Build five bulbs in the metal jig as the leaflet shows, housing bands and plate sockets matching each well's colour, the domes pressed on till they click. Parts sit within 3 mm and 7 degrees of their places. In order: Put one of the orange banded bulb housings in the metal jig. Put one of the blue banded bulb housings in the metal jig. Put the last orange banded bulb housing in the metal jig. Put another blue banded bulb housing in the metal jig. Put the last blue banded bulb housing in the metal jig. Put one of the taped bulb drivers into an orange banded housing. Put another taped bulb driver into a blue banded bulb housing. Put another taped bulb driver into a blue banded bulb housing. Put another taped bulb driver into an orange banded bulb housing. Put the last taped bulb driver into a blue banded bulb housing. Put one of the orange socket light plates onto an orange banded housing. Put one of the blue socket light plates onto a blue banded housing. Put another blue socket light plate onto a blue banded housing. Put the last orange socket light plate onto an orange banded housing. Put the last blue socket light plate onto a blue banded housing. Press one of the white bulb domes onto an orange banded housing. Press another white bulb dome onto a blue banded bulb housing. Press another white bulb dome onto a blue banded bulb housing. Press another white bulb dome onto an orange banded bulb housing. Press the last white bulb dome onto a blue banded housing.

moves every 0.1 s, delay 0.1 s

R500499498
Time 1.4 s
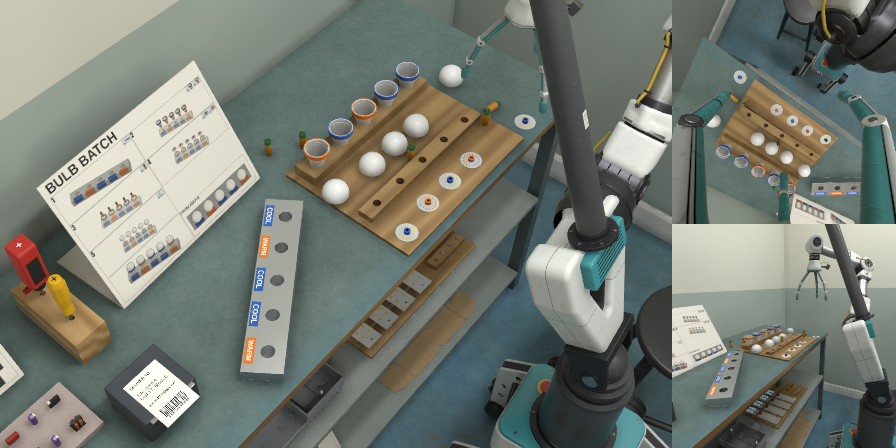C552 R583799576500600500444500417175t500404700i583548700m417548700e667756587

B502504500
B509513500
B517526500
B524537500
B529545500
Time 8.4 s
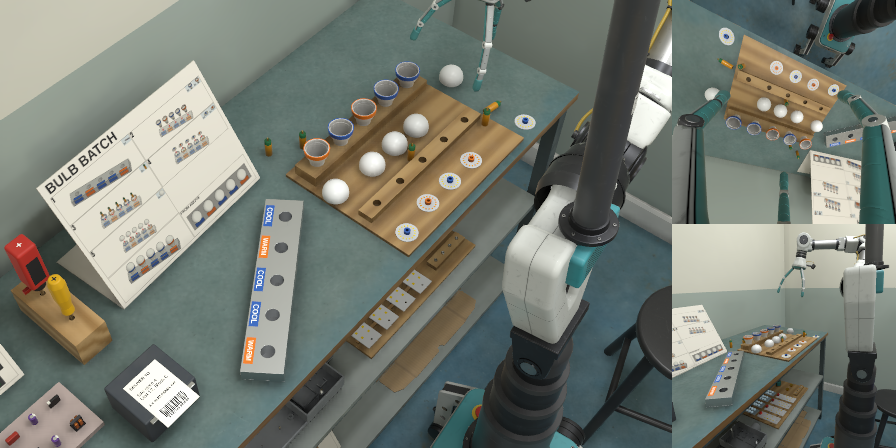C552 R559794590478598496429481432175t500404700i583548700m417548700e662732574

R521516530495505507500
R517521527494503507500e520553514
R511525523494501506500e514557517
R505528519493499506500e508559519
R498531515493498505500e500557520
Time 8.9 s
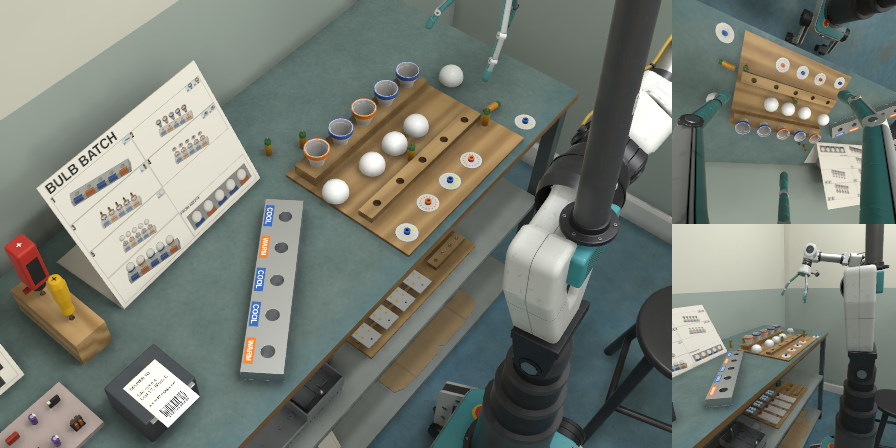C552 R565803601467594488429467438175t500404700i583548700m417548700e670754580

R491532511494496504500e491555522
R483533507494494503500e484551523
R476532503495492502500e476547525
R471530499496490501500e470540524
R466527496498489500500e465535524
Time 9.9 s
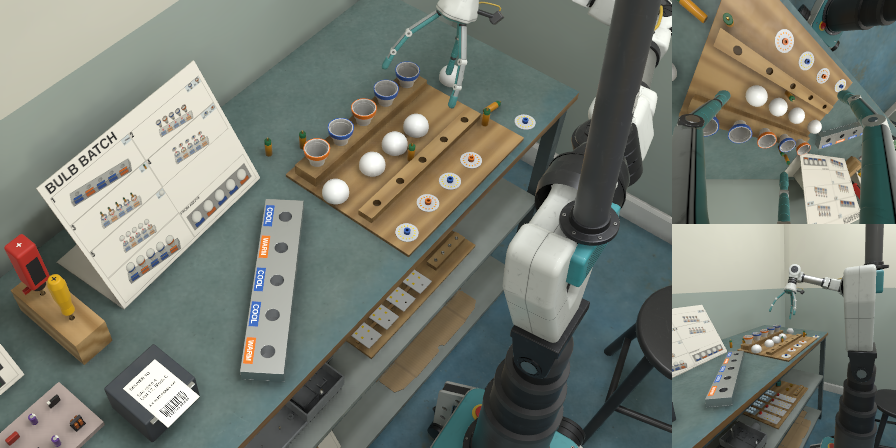C552 R542826600472591469450459424175t500404700i583548700m417548700e644785599

R462504489507486495500e452495514
R465501490508487495500e455489511
R468498491509488494500e456484509
R471495493510489494500e460481506
R474492495511489494500e463479504
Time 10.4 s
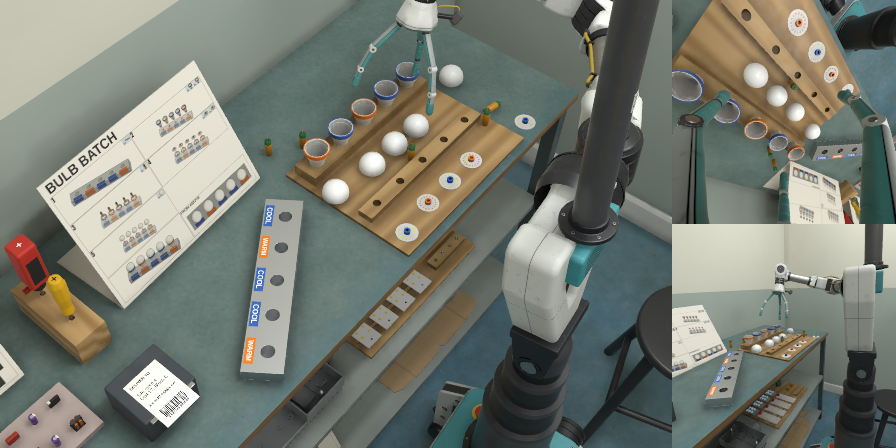C552 R527827597485596476463472411175t500404700i583548700m417548700e623780604

R477490497511490495500e466478502
R480489498511492495500e471478500
R483489499511493495500e474478499
R486489500510494495500e478479498
R489489501509495496500e480482498
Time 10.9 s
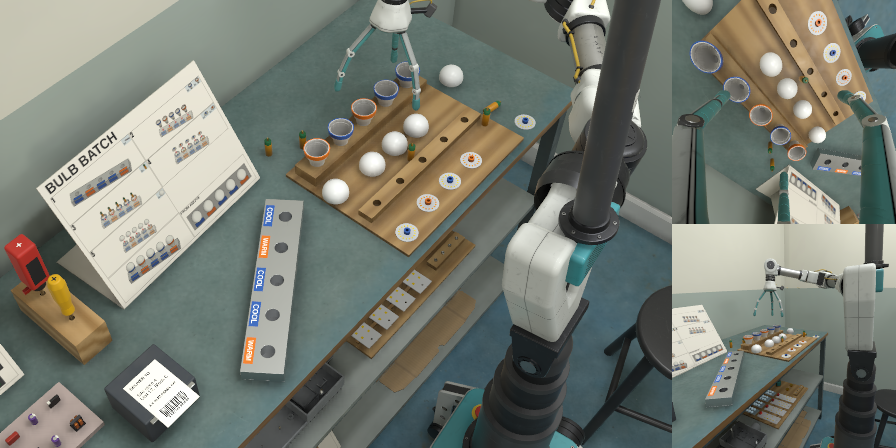C552 R519824598495599490474489404175t500404700i583548700m417548700e610771604

R491489502508496496500e483485498
R493490501507497497500e488487497
R495492500505498498500e492490499
R497493500504499499500
R499496499
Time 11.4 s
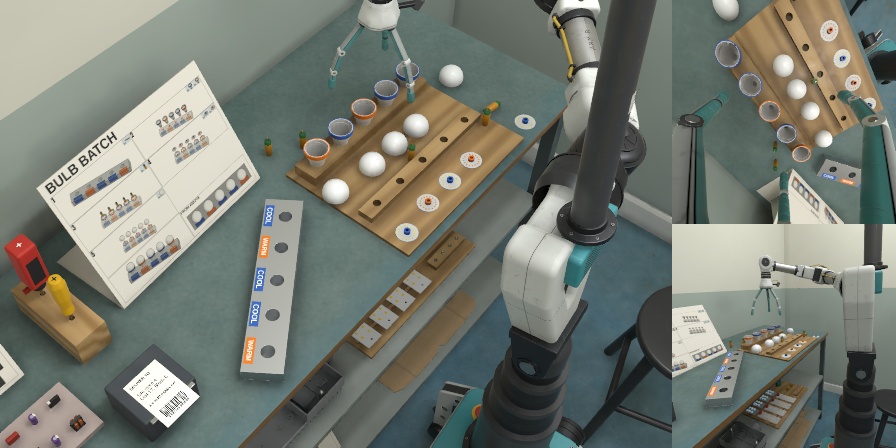C552 R517820599499600499478499403175t500404700i583548700m417548700e604765603

hold
hold
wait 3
R500498498
R500497497
hold
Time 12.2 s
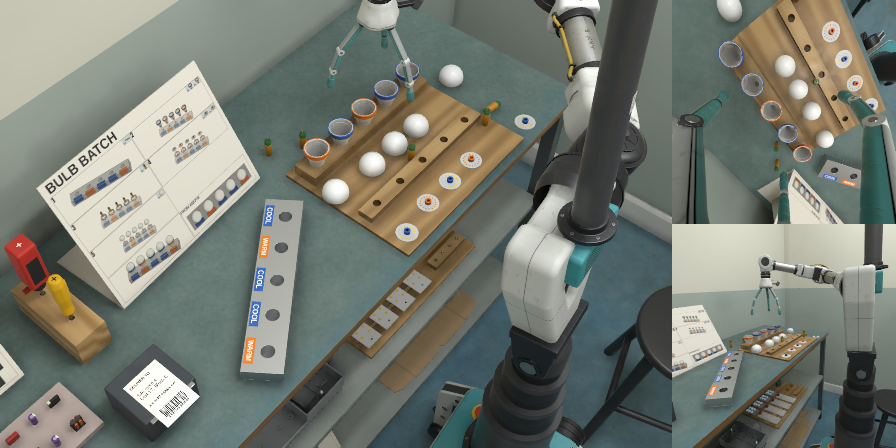C552 R516820600500600500478500403175t500404700i583548700m417548700e604764602

R501498497
hold
hold
hold
R496506505500498499500t500504500i497498500m503498500
R492516511500497499500t500509500i492495500m508495500
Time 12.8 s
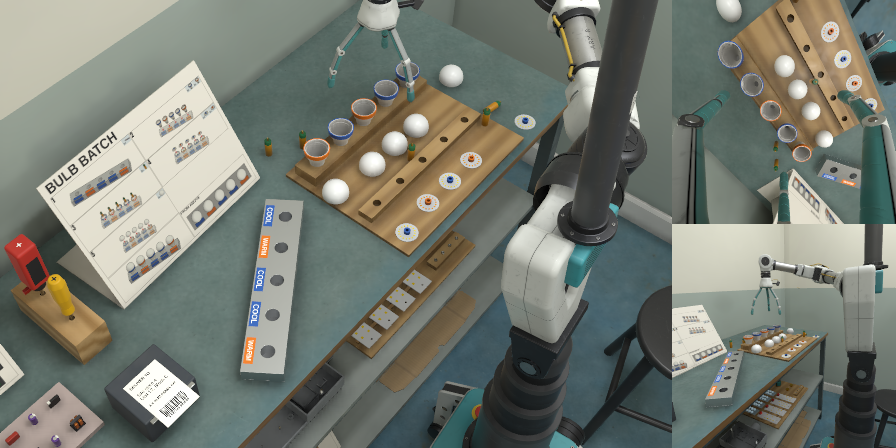C552 R516820599500600500478500403175t500404700i583548700m417548700e604764602

R488531517500497499500t500512500i490494500m510494500
R487542518500497500500t500511500i490495500m510495500
R491547513t500511500i490495500m510495500
R495546507t500511500i490495500m510495500
R499536502t500511500i491494500m509494500
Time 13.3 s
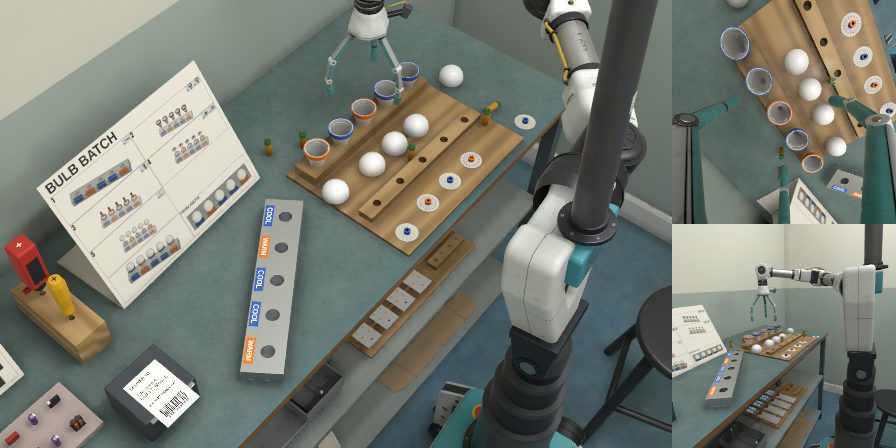C552 R512835606501600499482500402142t500423700i567539700m433539700e600771603

R500525500t500511500i491494500m509494500
R500513499t500511500i491494500m509494500
Rt500511500i490495500m510495500
R500501498t500511500i490495500m510495500
Rt500511500i490494500m510494500
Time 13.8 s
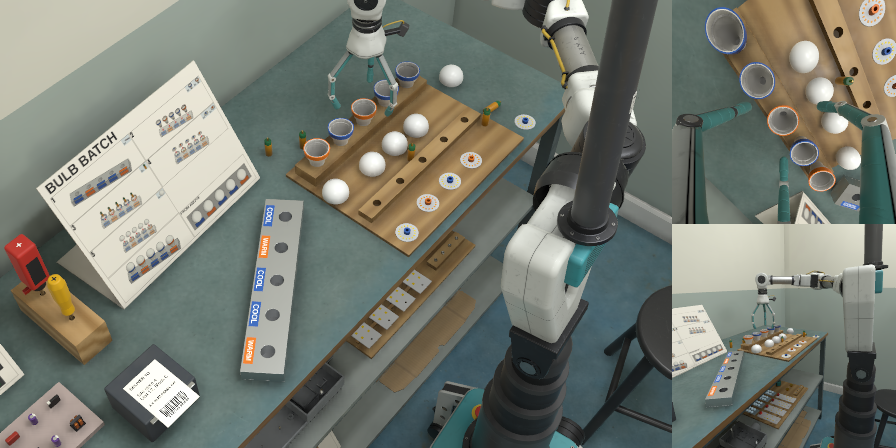C552 R512844607500600500482500402106t500441700i552530700m448530700e601774603

Rt500511500i490494500m510494500
Rt500511500i490494500m510494500
Rt500506499i493496499m507496499
Rt500519496i476486495m524486495
Rt500502500i498499500m502499500
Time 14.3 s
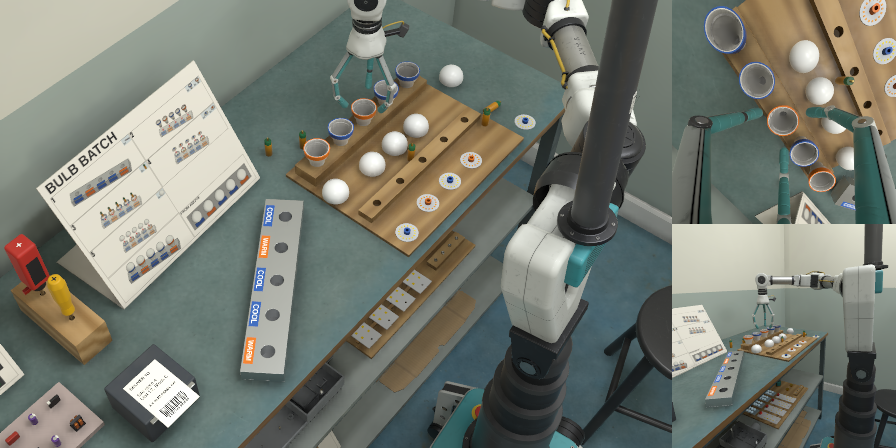C552 R512845607500600500482500402071t500458699i536521699m464521699e601774603

Rt500497501
Ri511506502m489506502
hold
R500503499t500499500
R500512499
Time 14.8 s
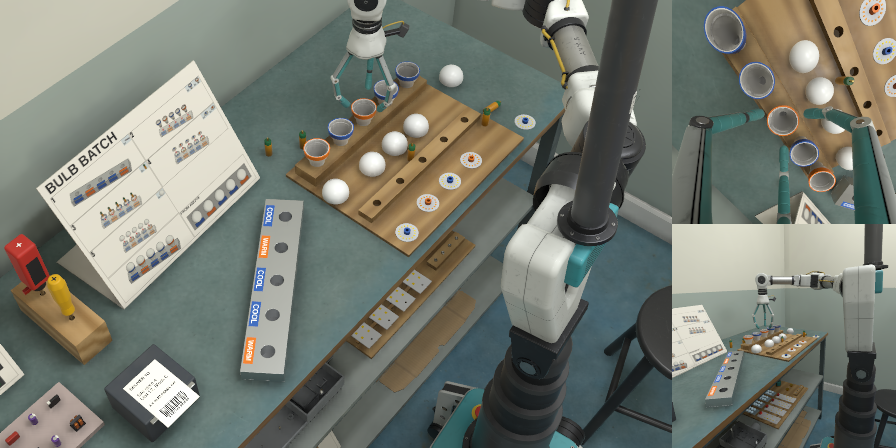C552 R512845607500600500482500402070t500459699i536521699m464521699e601774603

R500518499
R500518499e501504500
R500513498e500503500
hold
hold
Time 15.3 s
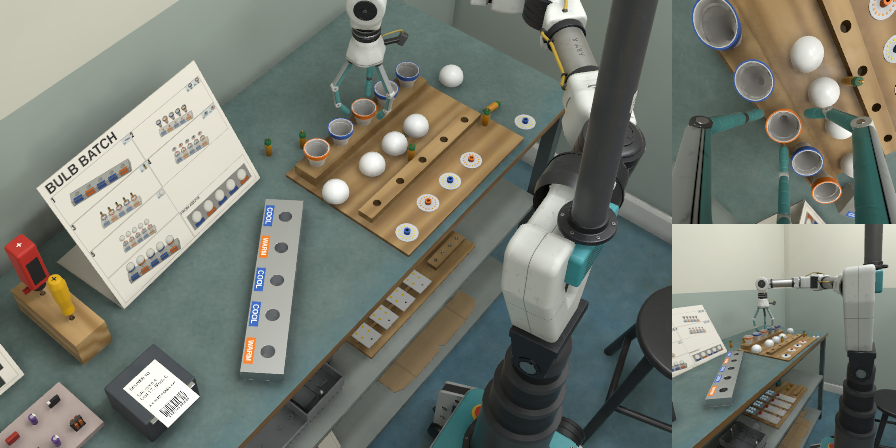C552 R512851607500600500482500402070t500458699i536521699m464521699e600776603

hold
R501499499
hold
Rt500502500i498499500m502499500
Rt500505500i496498500m504498500
Ri496498500m504498500
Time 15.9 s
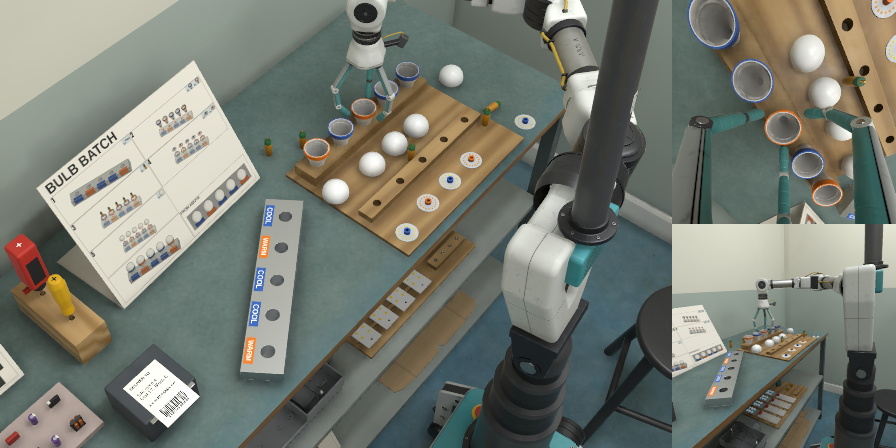C552 R512852607500600500482500402066t500461699i534520699m466520699e601776603

Rt500505500i496498500m504498500
Rt500505500i496498500m504498500
Rt500505500i496498500m504498500
Rt500505500i496498500m504498500
Rt500499500i496498500m500499500
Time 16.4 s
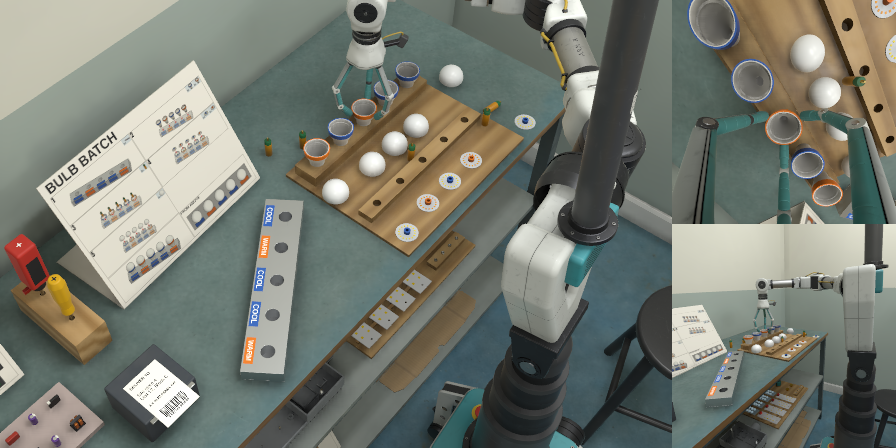C552 R512852607500600500482500402054t500468699i529517699m471517700e601776603

Rt500502499m503498499
Rt500509498i490494497m512493497
Rt500516496i483490495m520489495
Rt500517496i480488494m522488494
Ri480488494
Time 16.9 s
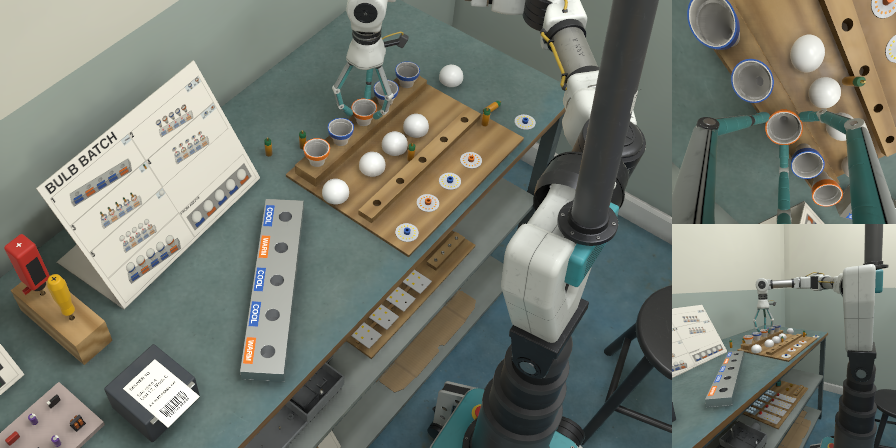C552 R512852607500600500482500402050t500470698i527516699m472517699e601776603

hold
Rm521487494
Ri479488494
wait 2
R500487499
R500476498
R499462497
R498456493
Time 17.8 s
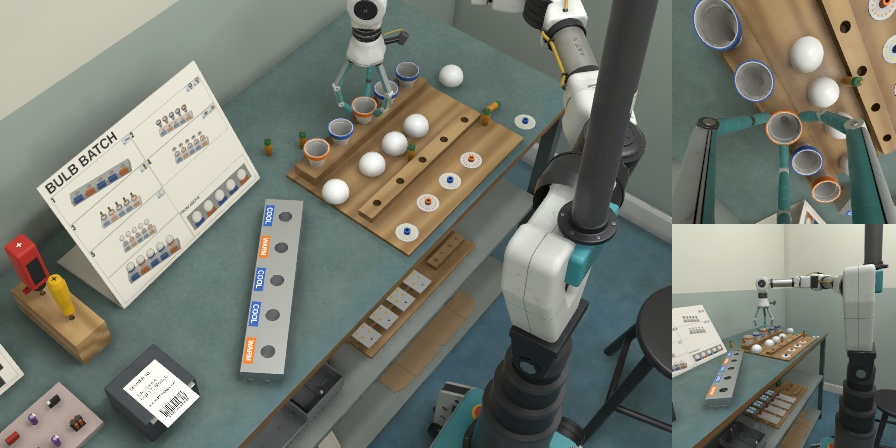C552 R512847607500600500482500402050t500470698i527516699m472516699e601774603

R495454484
R492459472500498500500
R488471458500492500500
R484483447500485500500
R482494440500482499500e476494495
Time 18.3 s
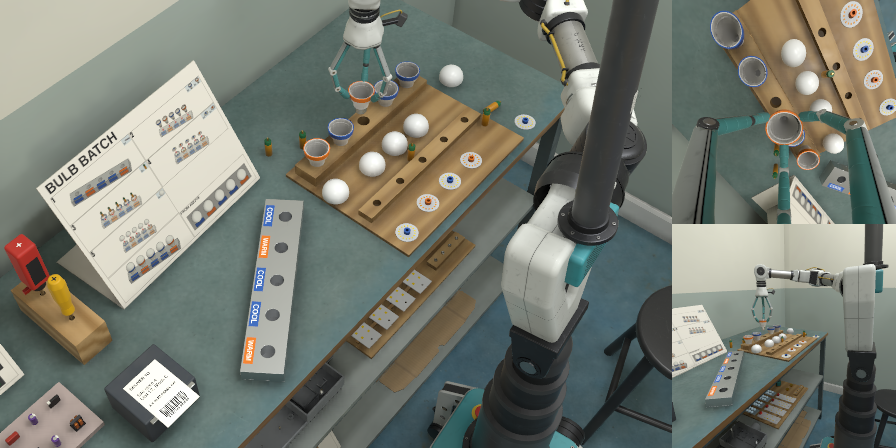C552 R508831597500600500487500401050t500470698i527516699m472516699e596768602

R481500436500482499500
R481502435500483500500
R481503434500484500500
R481503434499485500500
R481504434499485500500
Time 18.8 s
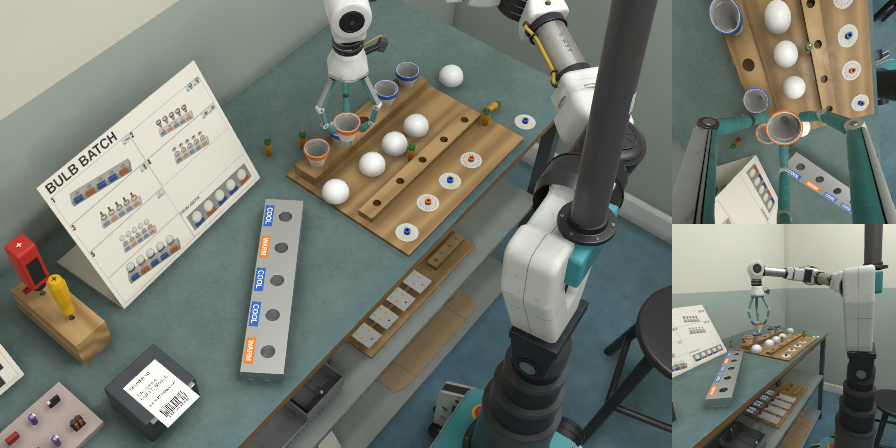C552 R501832570501600500513500401050t500470698i527516699m472516699e582766598

R480504435499485500500
R481504435500485500500e461498483
R480503434500485500500e459498480
R481503434500485500500e458498477
R481503434499484501500e459499475
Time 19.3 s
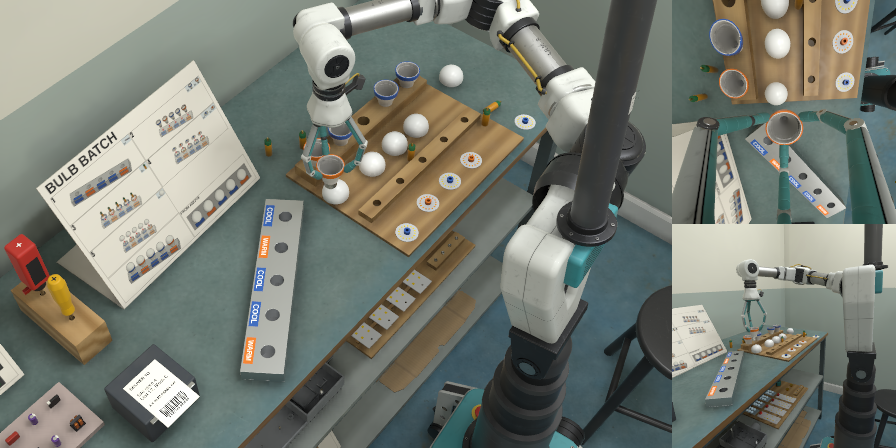C552 R492834542501600500535500406050t500470698i527516699m472516699e563765589

R481504435499484501500t500515497i479489494m522488494e458502472
R481504435499485501500e458502469
R481504435500485500500
R480504435500485500500
R481503434500485500500
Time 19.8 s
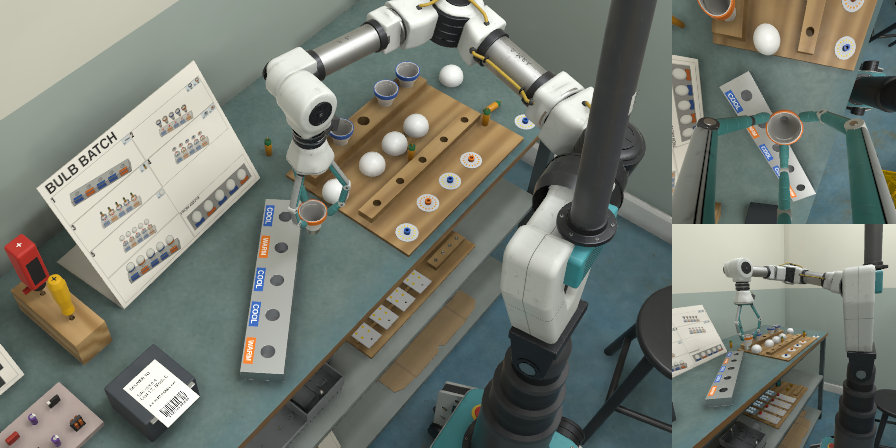C552 R484836514501600500555500417050t500470698i527516699m472517699e545765575

R481504434500485501500
R481504435499485501500
R481504435499485501500
R481503435499485500500
R481503434500484501500
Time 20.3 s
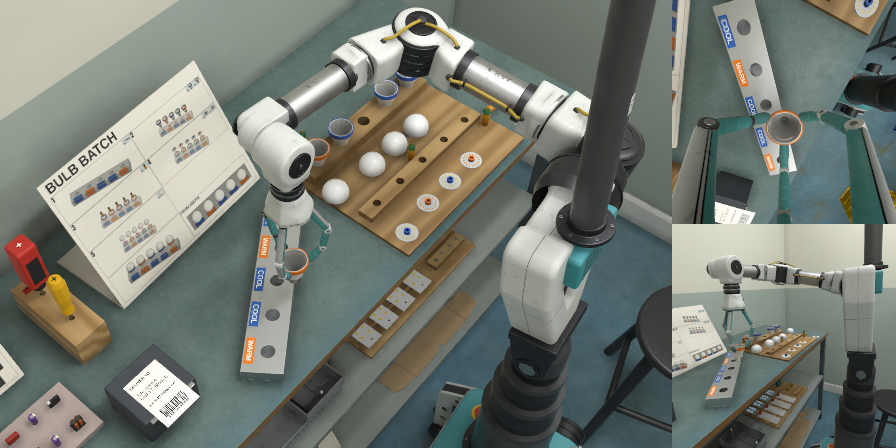C552 R476838487501600500572499431050t500470698i527516699m472517699e529767554

R481504435500485501500
R483504441500486501500
R485505450500488501500
R490507466500491501500
R495509480
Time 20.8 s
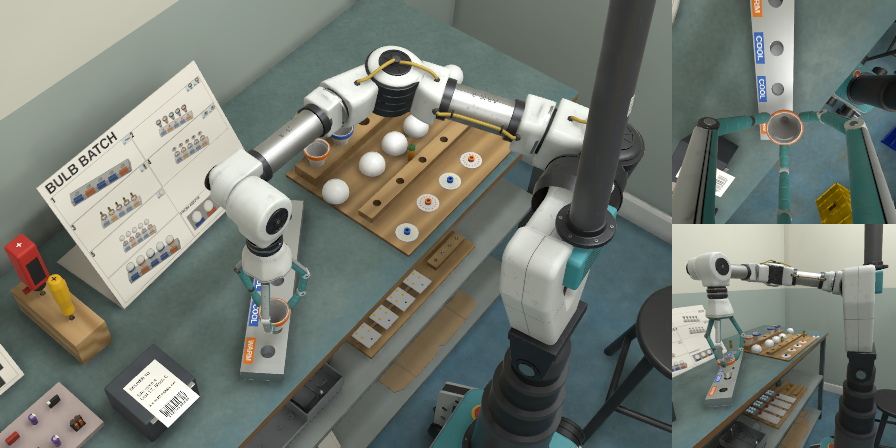C552 R468840462501600500585499448050t500470698i527516699m472517699e520768533

R498508491
hold
R501502499
hold
hold
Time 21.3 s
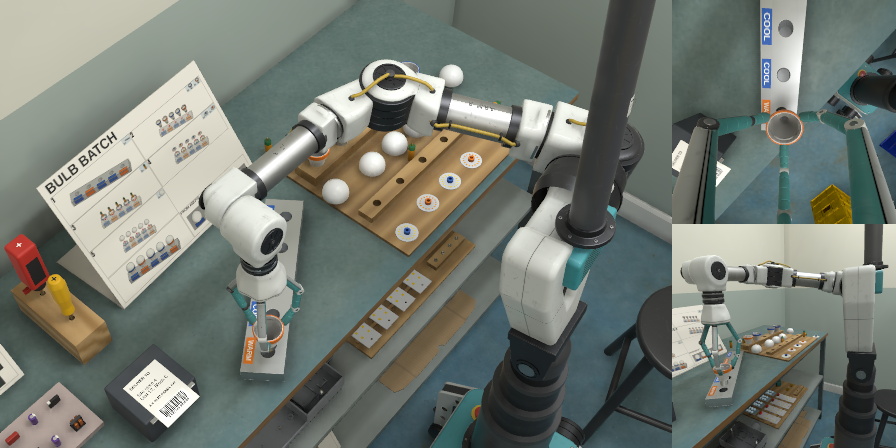C552 R467843458500600500587500450050t500470698i527516699m472517699e519770531

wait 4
R501499500
Rt500514497i479488493m523489493
hold
hold
R498504499
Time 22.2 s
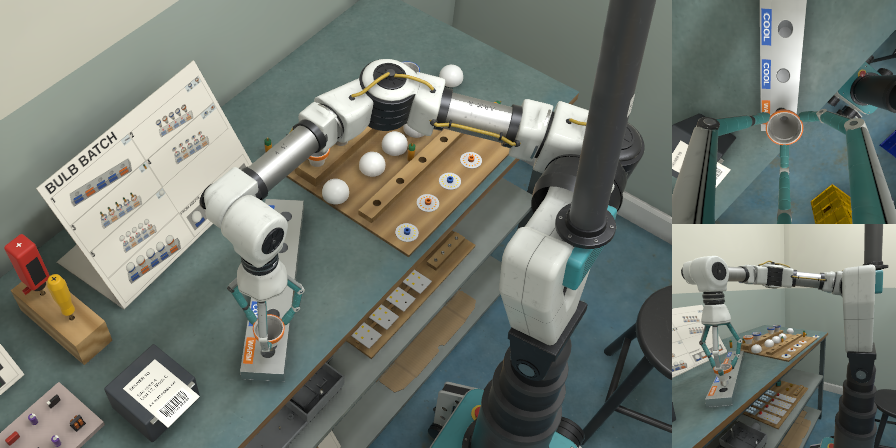C552 R468843459500600500587500450050t500470698i527516699m472517699e519770531

R496508499
R496512499m521488494
R497512499
R499512499
R501513499
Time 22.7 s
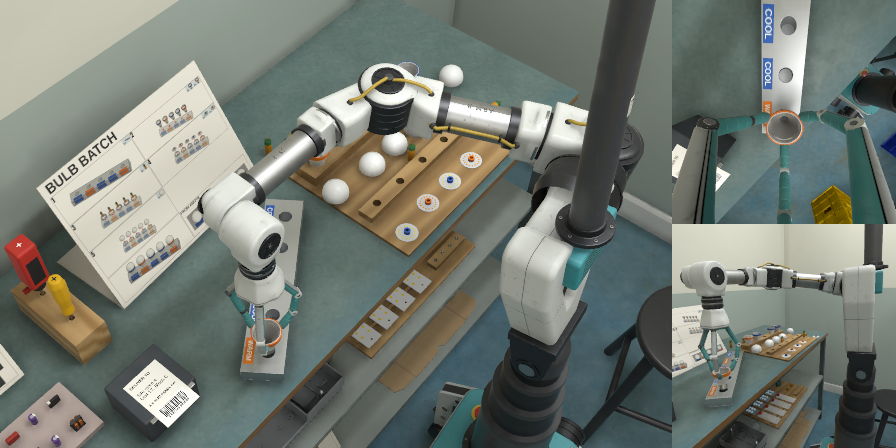C552 R466847459500600500587500450050t500470699i527516699m472517699e519772530

R501515499
R501514499
R501513500i479490494
hold
hold
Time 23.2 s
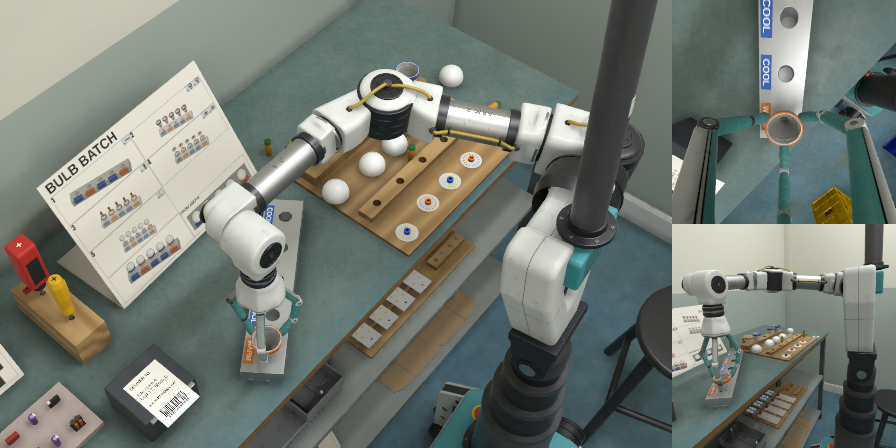C552 R466853458500600500587500450050t500470699i526516698m471517699e519775530

hold
hold
Rt500511498i485492496m517491496
R501499500t500504499i495497499m506497499
Rt500499500i501500500m499500500
Rt500499500i501501500m499500500
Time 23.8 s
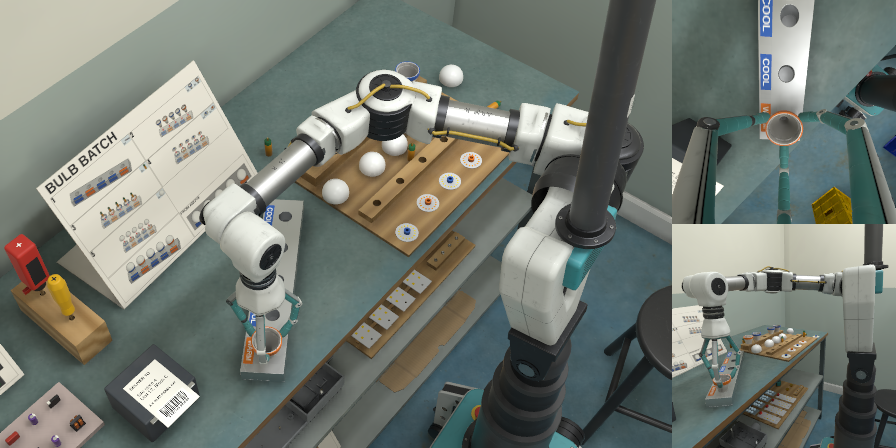C552 R466853458500600500587500450052t500469699i527516699m470517699e519775530

Rt500498500i501501500m499501500
Rt500498500i502501500m499501500
Rt500494500i505503500m496503500
Rt500492500i507503500m494503500
Rt500493501i506503501m496502501
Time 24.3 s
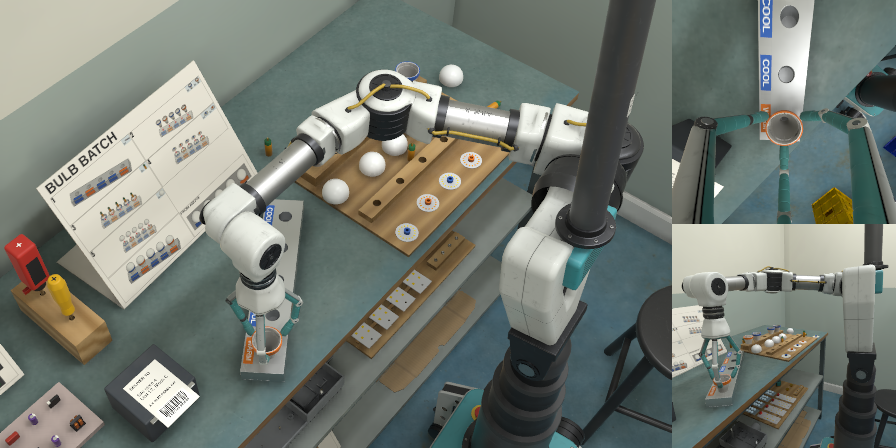C552 R466853459500600500587500450062t500464699i531519699m467520699e519775530

hold
R501497499
R501488500
R501478503
R505474519
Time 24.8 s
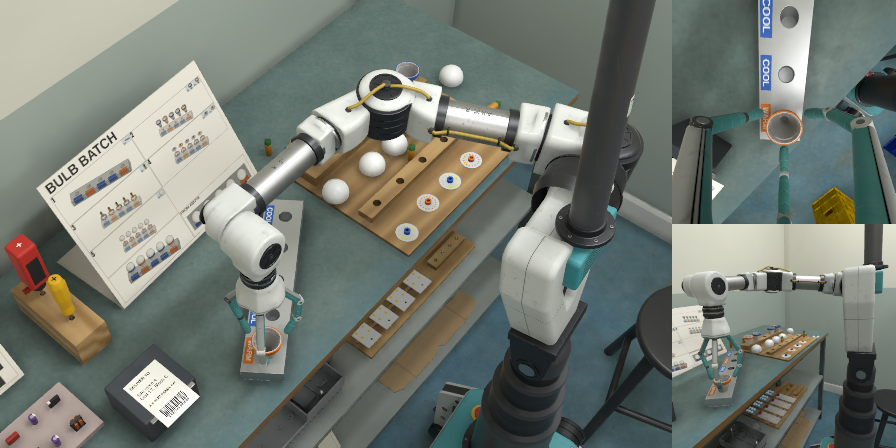C552 R466851459500600500587500450071t500458700i536521700m464521700e519773531

R510478536500501500500
R515486553
R517492561
R518495565
R518497565
